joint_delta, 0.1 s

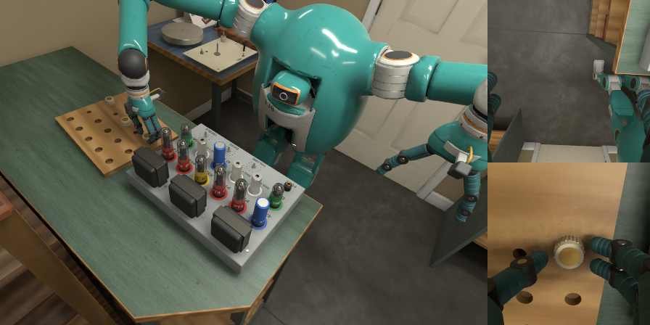R joints 99 78 -97 108 97 -69 -41, 450 -296 42, 0 0 -100, 1 100 0, 39, tips 0 -28 145, 12 27 146, -12 28 146. L joints 101 107 -64 114 -64 104 -56, 342 401 273, 0 0 -100, 0 -100 0, 126, tips 0 75 145, 12 -74 147, -12 -74 147. Torso joints 466. Base. Camera 824 298 650, -59 -35 -73, -61 79 11

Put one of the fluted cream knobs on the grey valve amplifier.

R493497499499494507502491t500505500i500495500m500497500 B500500500
